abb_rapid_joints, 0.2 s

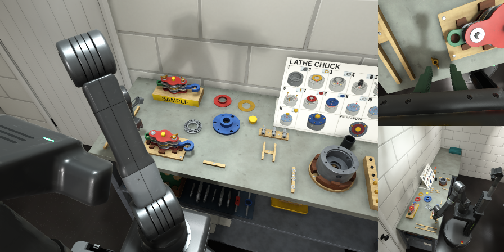R joints -47 35 103 0 42 -120, 389 256 77, 0 0 -100, -23 -97 0, 34. Torso joints 502. Base. Camera -203 -214 921, 63 23 -75, 28 -96 -7
MoveAbsJ [-46.8,35.3,102.8,-0.1,41.9,-119.8], vmax, fine, tool0;
g_MoveTo 33.8;
Set_torso [502.4];
Set_base [0.0,0.0,0.0];

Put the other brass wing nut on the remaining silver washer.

MoveAbsJ [-48.2,37.5,102.5,-0.3,40.1,-135.8], vmax, fine, tool0;
Set_base [-0.2,-0.1,0.0];
